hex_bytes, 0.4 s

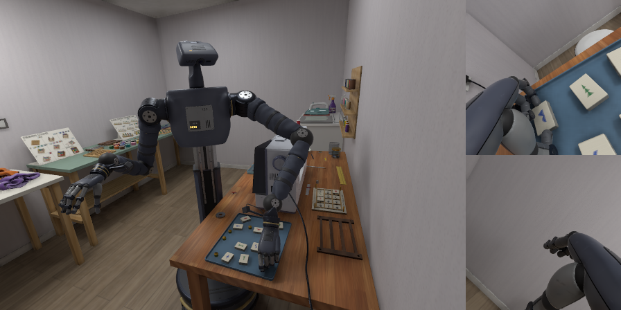R -529 376 674, -5 85 -53, -7 -53 -85, 96, tips 15 -12 123, 21 106 124, 4 106 125, -13 107 122, -28 104 102. L 73 639 662, -1 100 0, 30 0 95, 25, tips 16 -19 106, 16 -74 107, 6 -43 73, -10 -40 65, -22 -39 59. Base. Camera 644, -2 30 95, 100 7 0

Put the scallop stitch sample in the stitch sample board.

8008008008008008000008008008008008008008008008008008008008008008007FF8027238008007F2E848027EB7FA8048227FB8007FF7DD8018007DE8047F57DE800800800
